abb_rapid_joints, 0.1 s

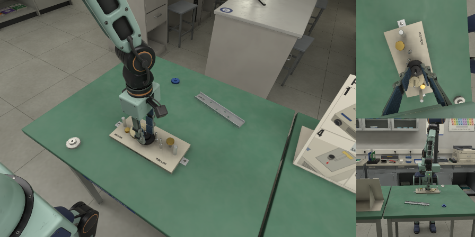R joints -9 31 -14 130 21 20 66, 394 -27 53, 1 0 -100, -100 -1 -1, 37. Torso joints 384. Base. Camera 109 -293 564, 58 31 -75, 52 -85 5
MoveAbsJ [-8.5,31.5,-14.2,129.6,21.5,20.5,65.9], vmax, fine, tool0;
g_MoveTo 36.9;
Set_torso [383.5];
Set_base [0.0,0.0,0.0];

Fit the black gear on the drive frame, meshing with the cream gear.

MoveAbsJ [-8.4,31.7,-14.0,129.7,21.6,20.2,65.8], vmax, fine, tool0;
g_MoveTo 41.8;
